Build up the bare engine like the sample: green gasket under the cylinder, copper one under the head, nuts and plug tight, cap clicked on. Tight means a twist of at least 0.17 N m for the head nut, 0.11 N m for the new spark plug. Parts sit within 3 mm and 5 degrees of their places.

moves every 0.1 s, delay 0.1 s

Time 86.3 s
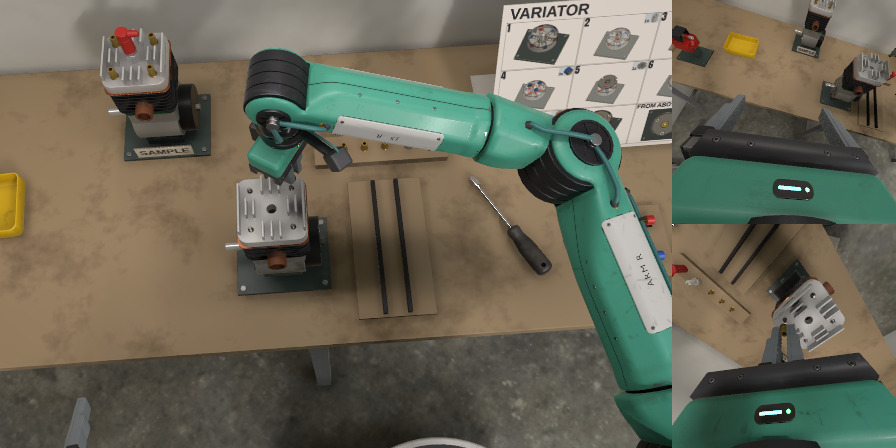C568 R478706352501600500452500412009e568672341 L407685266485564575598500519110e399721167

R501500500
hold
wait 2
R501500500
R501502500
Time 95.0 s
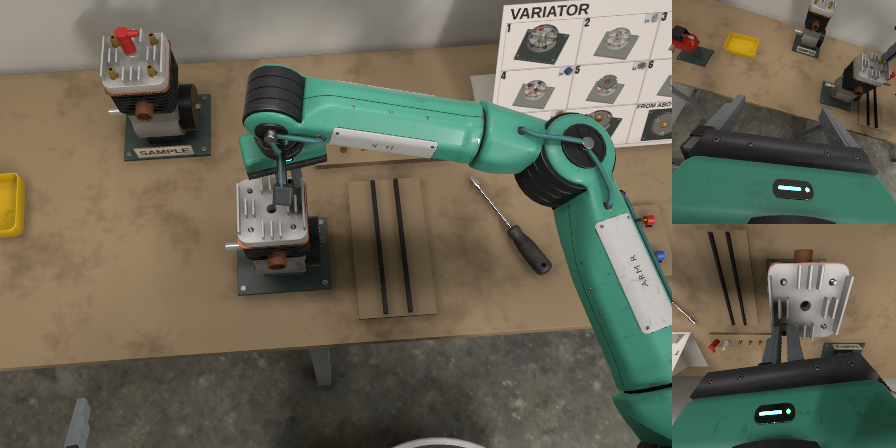C568 R477714352501600500401501486009e568676341 L407685266485564575598500519110e399721167

R502500500500561499500
R502500500500561500500
R502500500500561500500
R502500500501561499500
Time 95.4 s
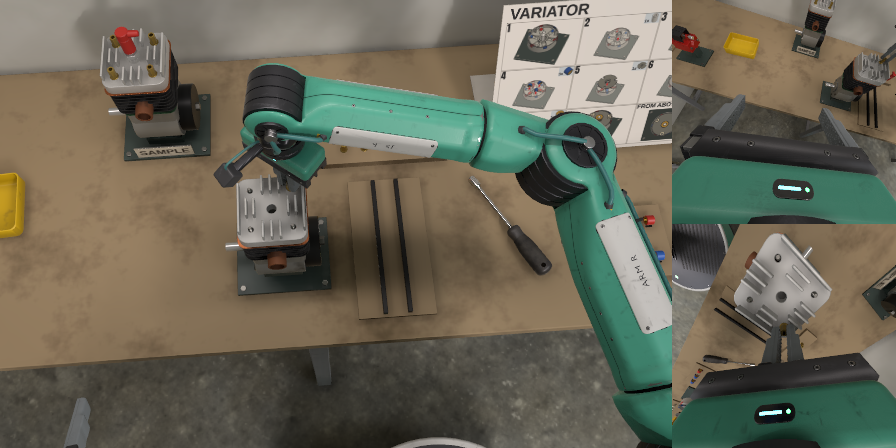C568 R477714352501600499418501558009e568675341 L407685266485564575598500519110e399721167

R502500500501561499500
R502500500500561499500
R502500500500561500500
R502500500501561500500
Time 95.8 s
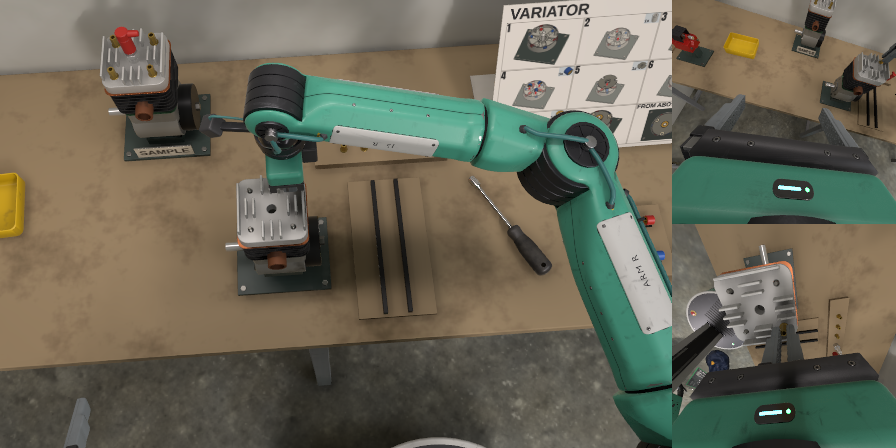C568 R477714352501600499503501600009e568674341 L407685266485564575598500519110e399721167

R502499500501561499500
R502499500500561499500
R501499500500561499500
R501499500501561500500e499492498
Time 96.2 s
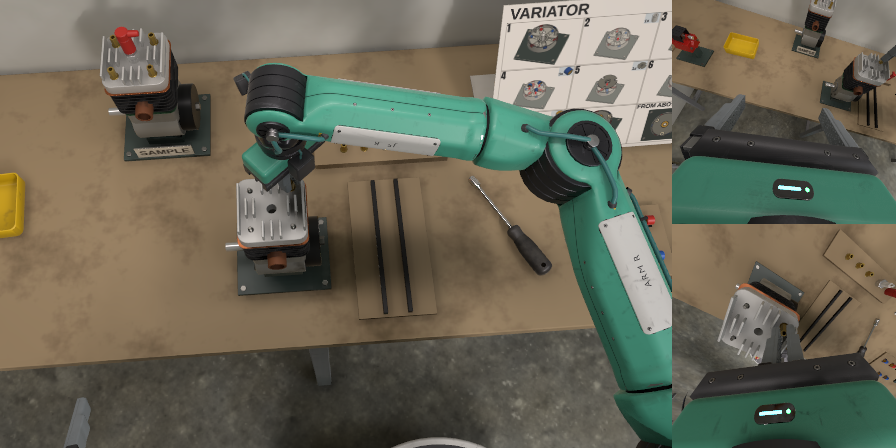C568 R477714352500600499579501562009e569673341 L407685266485564575598500519110e399721167

R502499500501561500500
R502499500501561499500
R502499500500561499500
R502499500500560499500
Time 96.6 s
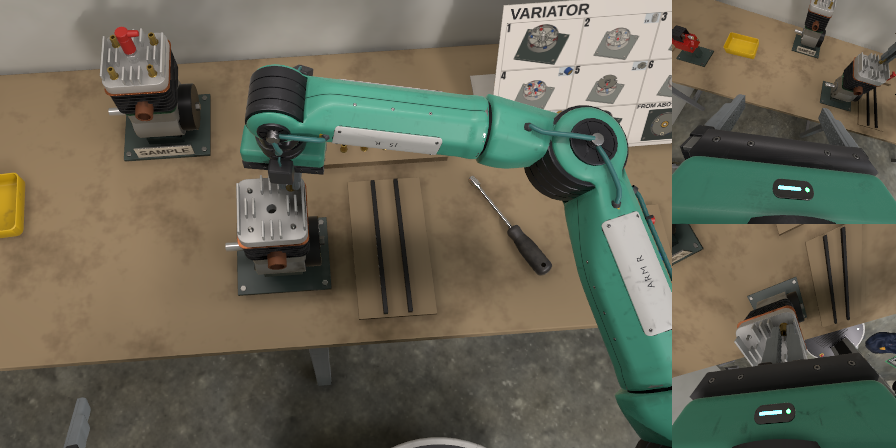C568 R477714352500600500598500480009e569670340 L407685266485564575598500519110e399721168

R501499500500560500500
R501499500501558500500
R502499500501537500500
hold
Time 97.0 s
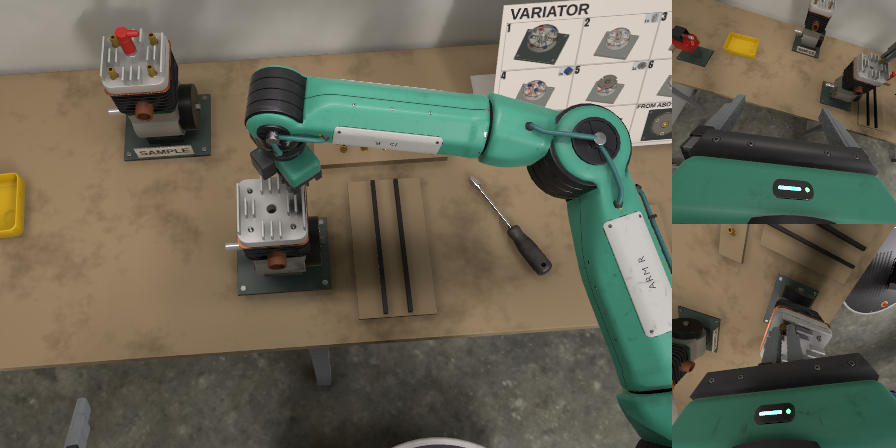C568 R477714352500600500552500414009e569668340 L407685266485564575598500519110e399721168

R502499500500502500500
hold
R501499500500500500514
R501499500500500500508
R502499500500497500500
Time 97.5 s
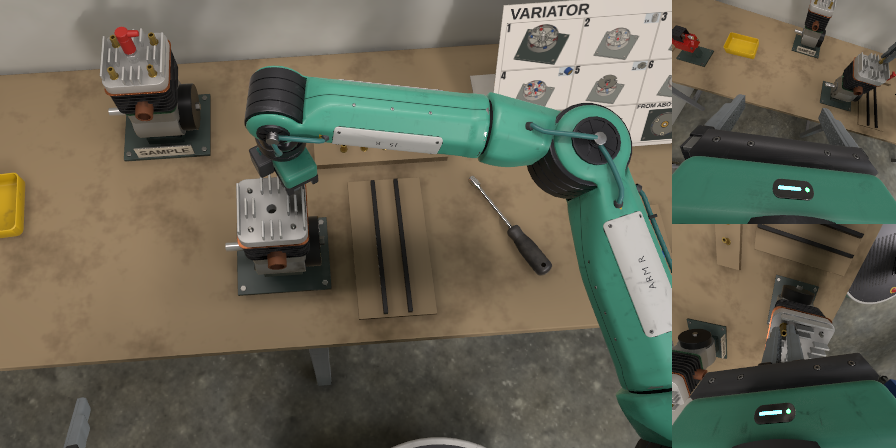C568 R477714352500600500547500412011e569668340 L407685266485564575598500519110e399721168

R502500499500476500500
R501499499500453500500
R501499499500441500500
R501499500499439501500
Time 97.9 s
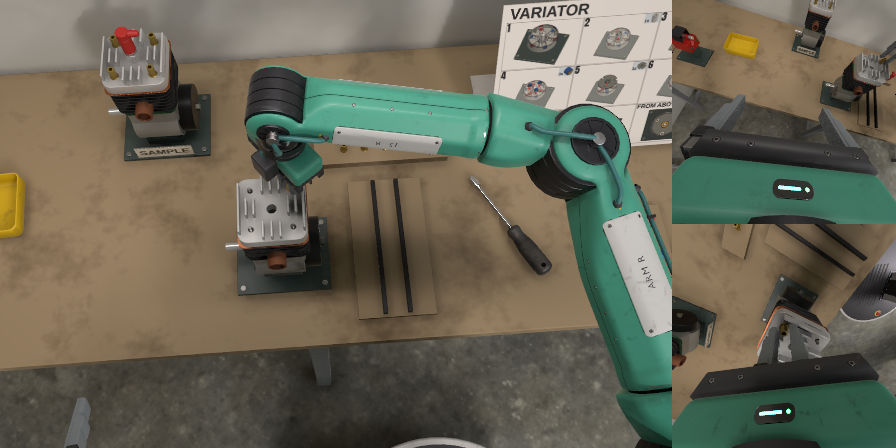C568 R477714352500600500573500432017e569669340 L407685266485564575598500519110e399721168

R502500499499439501500
R502500500500440501500
R502499499500439501500
R501498499500439500500
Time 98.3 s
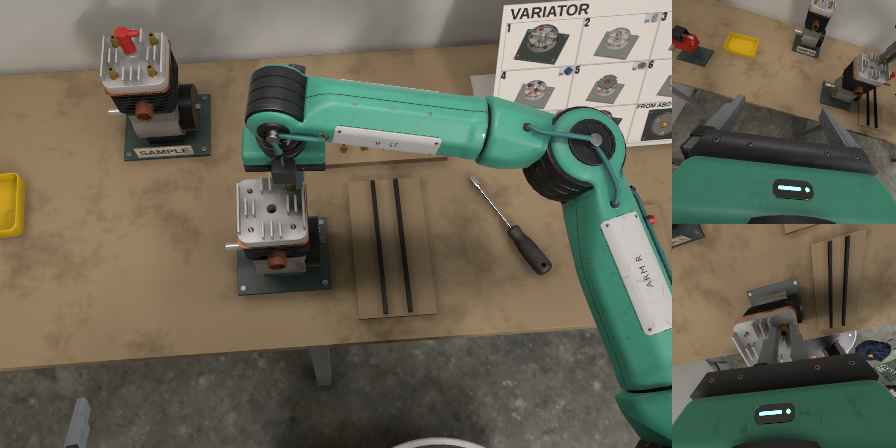C568 R477714352500600499599500512017e569672341 L407685266485564575598500519110e399721168

R501499499500439500500
R502500500500439501500
R502500500500439501500
R502499500500439501500
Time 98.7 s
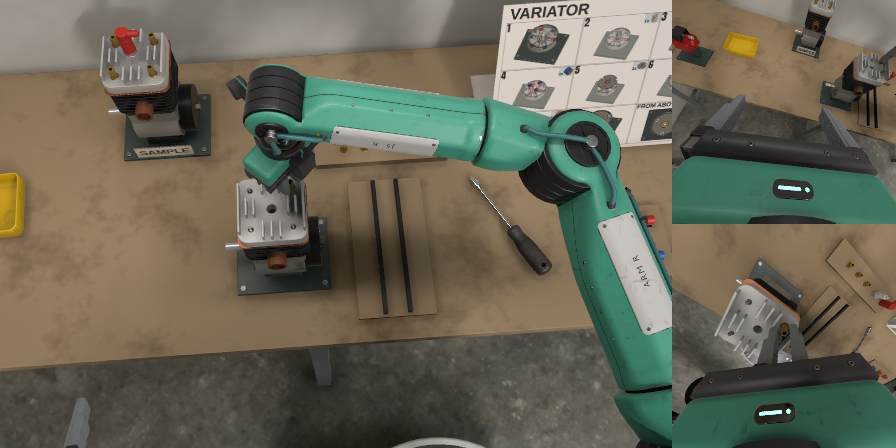C568 R477714352501600499554500584017e568673341 L407685266485564575598500519110e399721168

R501498499499439500500
R501499499499439500500
R502499500500439501500
R502500500500439501500
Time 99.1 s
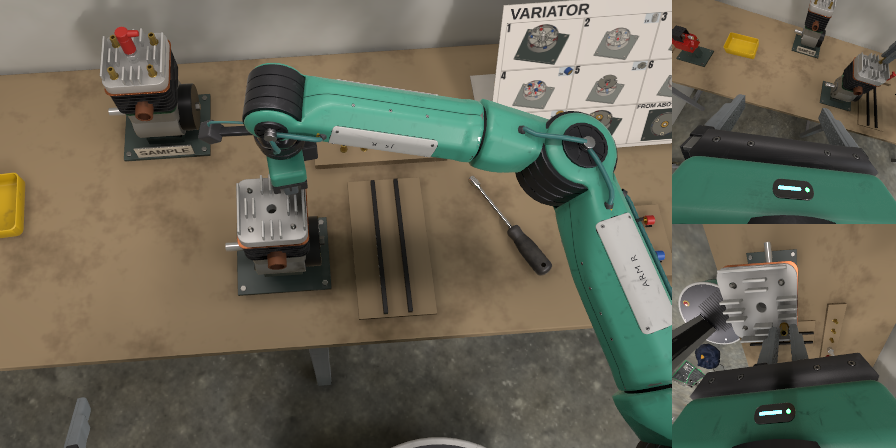C568 R477714352501600499471502596017e568675341 L407685266485564575598500519110e399721168

R502499500500439501500e498501500
R501499499499439500500
R502499500500439500500
R502500499500439500500
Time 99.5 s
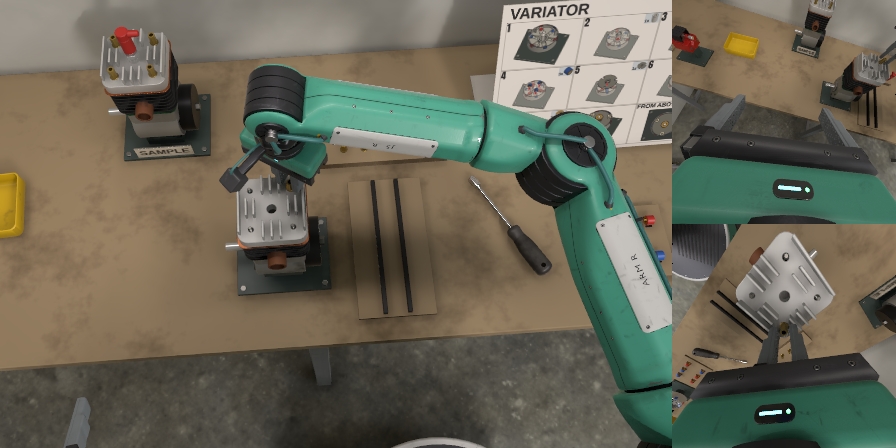C568 R477714352501600499408501539017e568675341 L407685266485564575598500519110e399721167

R501499500500439501500
R501498500499439501500
R502499500499439500500
R502499499500443500483
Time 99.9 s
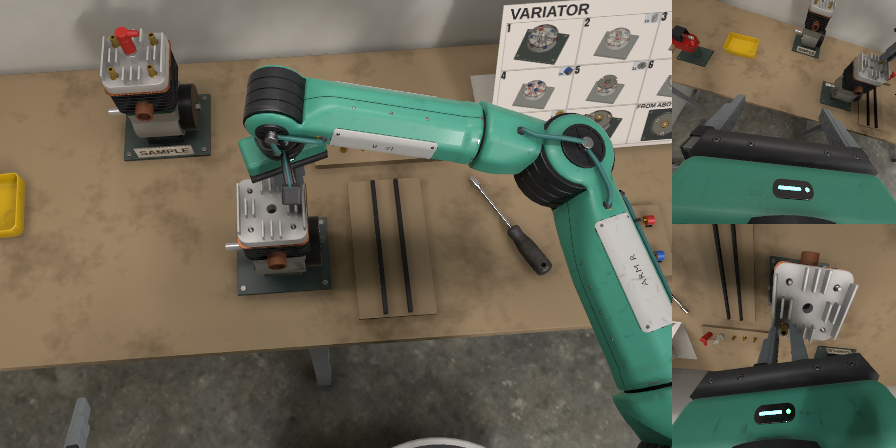C568 R477714352501600500411501454017e568676341 L407685266485564575598500519110e399721167

R501499499500464500500
R502499500500491500500
R502499500500522500500
R502499500500546500500
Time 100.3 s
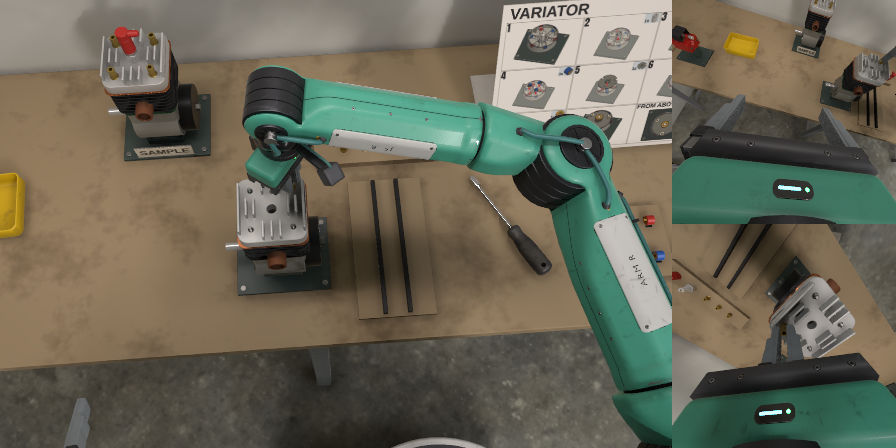C568 R477714352501600500446501416009e567677341 L407685266485564575598500519110e399721167

R502499500501559500500
R502499500501561500500
R502499500500561499500
R502499500500560499500e498495498
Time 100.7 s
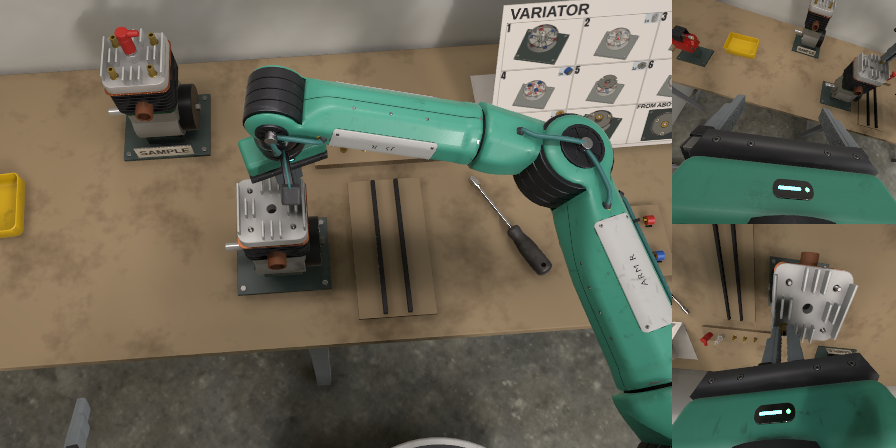C568 R477714352501600500403501475009e568677341 L407685266485564575598500519110e399721167

R502499500501561499500
R502499500501561500500
R502499500501561500500
R502499500500560499500
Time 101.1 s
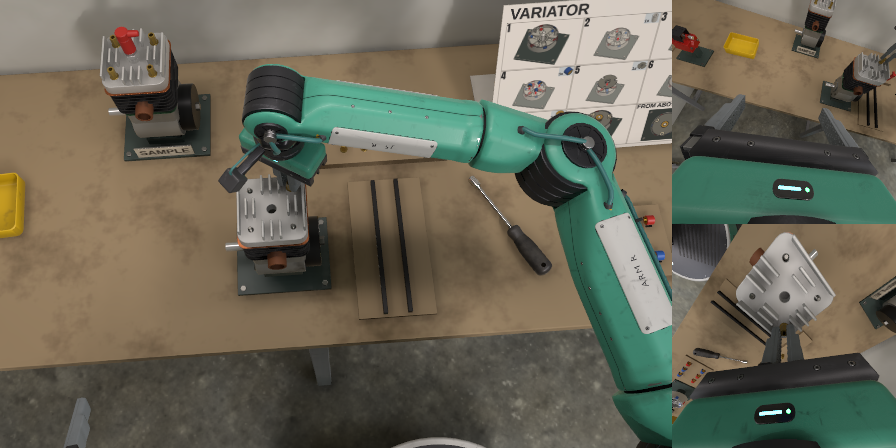C568 R477714352501600499413502549009e568675341 L407685266485564575598500519110e399721167

R502499500500561499500
R502499500501561499500
R502499500501562500500
R502499500501561500500
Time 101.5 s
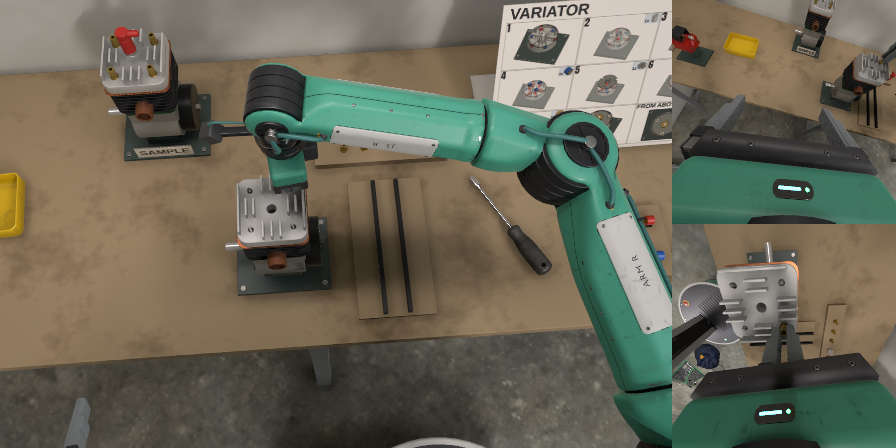C568 R477714352501600499492501600009e568674341 L407685266485564575598500519110e399721167

R502499500500560500500
R502499500500561499500
R502499500500561499500
R502499500501561499500
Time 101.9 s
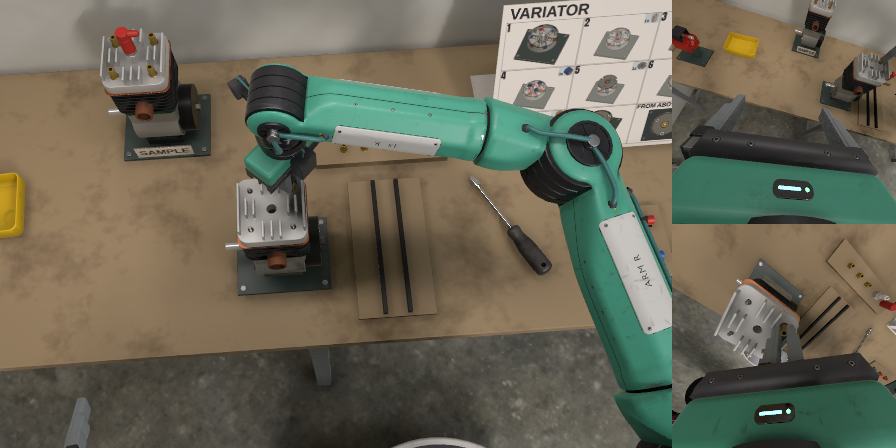C568 R477714352500600499571501570009e569673341 L407685266485564575598500519110e399721167

R502499500501561500500
R501499500501561500500
R501499500500561500500e498493498
R501499500500561499500
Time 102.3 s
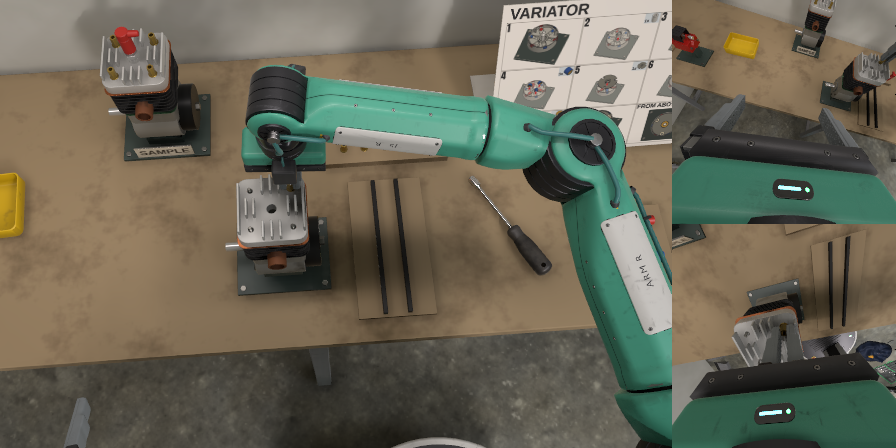C568 R477714352500600500600500501009e569672341 L407685266485564575598500519110e399721167

R502499500500561499500
R502499500500557499500
R502499500500537500500
R501499500500514500500
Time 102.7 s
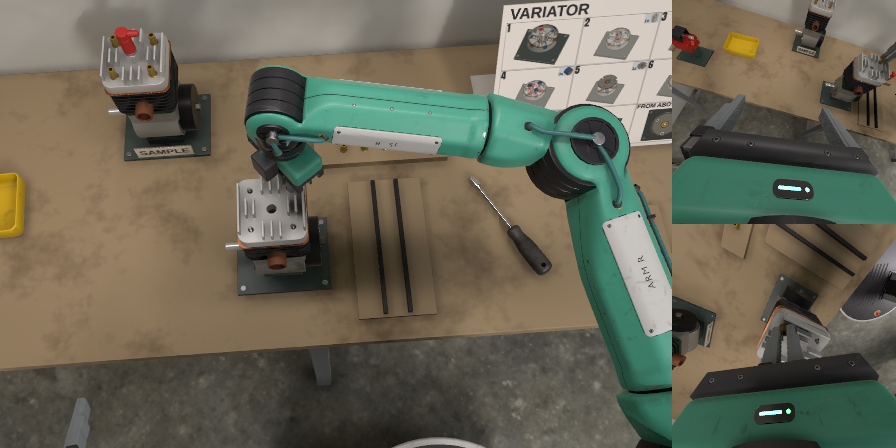C568 R477714352500600500558500419009e569669340 L407685266485564575598500519110e399721167

hold
hold
R501499500501500500514
R501499500501497500508
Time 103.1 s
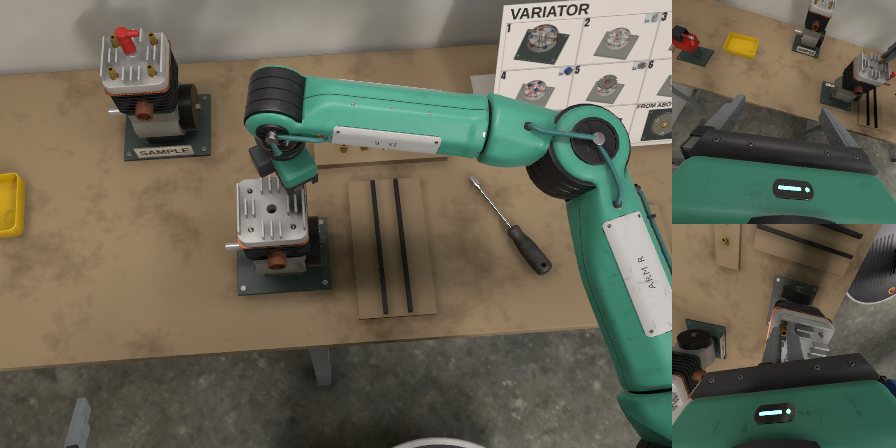C568 R477714352501600500548500412009e569668340 L407685266485564575598500519110e399721167

R502499499500476500500
R502499499499453501500
R502499499499441501500
R502499500500439501500
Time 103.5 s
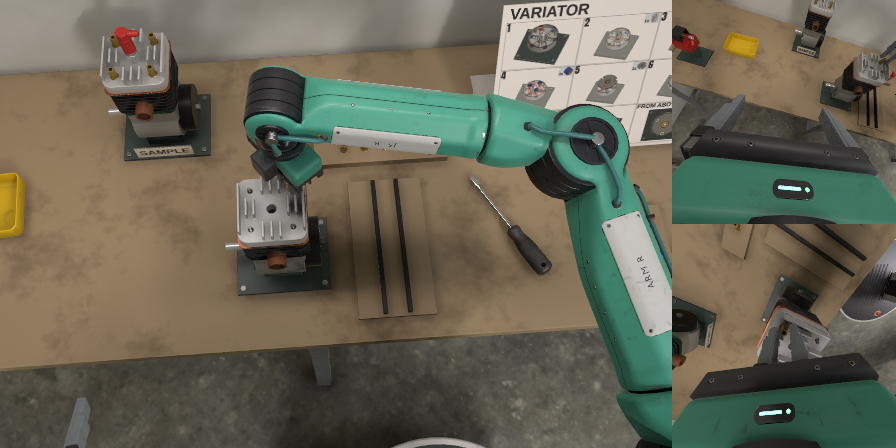C568 R477714352500600500573500432017e569669340 L407685266485564575598500519110e399721167

R501499500500439501500
R501499500500439500500
R501499499500439500500
R502499499500439501500
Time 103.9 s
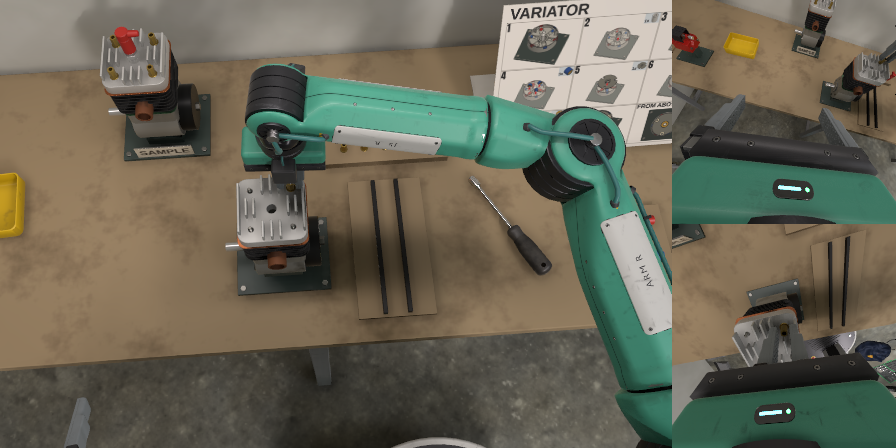C568 R477714352500600499599500513017e569672341 L407685266485564575598500519110e399721167

R502500499500440501500
R502499500500440501500
R502499500500440500500
R502499500500439500500
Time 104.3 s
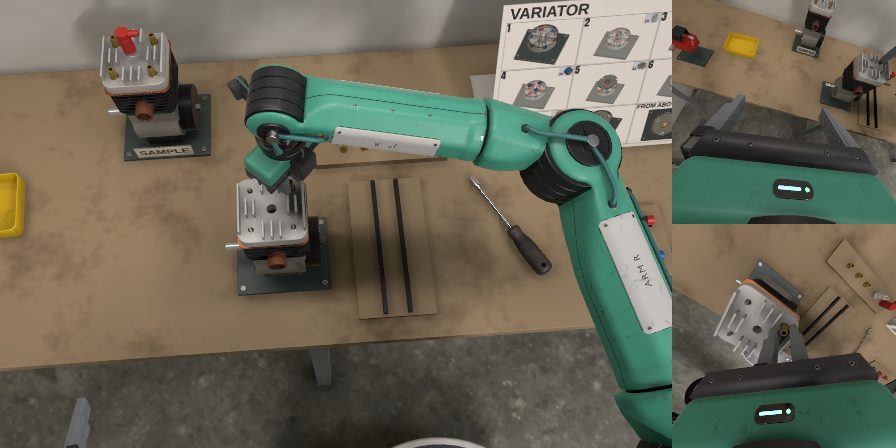C568 R477714352500600499554500584017e569673341 L407685266485564575598500519110e399721167

R501499499499439500500
R501499499499439501500
R502499499499439501500
R502499500500439501500
